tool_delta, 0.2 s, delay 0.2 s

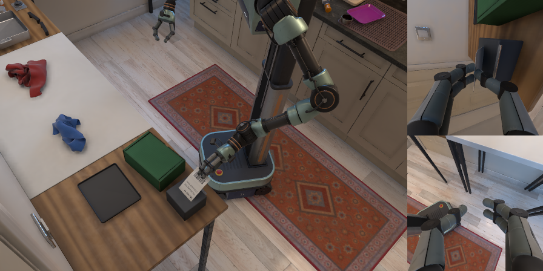R -158 1157 1508, -23 74 -63, -94 0 34, 28, tips 0 -23 145, 12 22 146, -12 22 146. L 62 1144 684, -71 35 -61, 26 94 23, 0, tips 0 6 144, 12 -6 146, -12 -6 147. Base. Camera 1281, 4 80 60, 100 -5 0

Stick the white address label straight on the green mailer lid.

R500501500500500500501t500500500i500500500m500500500 L570463501501495498500t500489495i500509496m500510495 B500500500
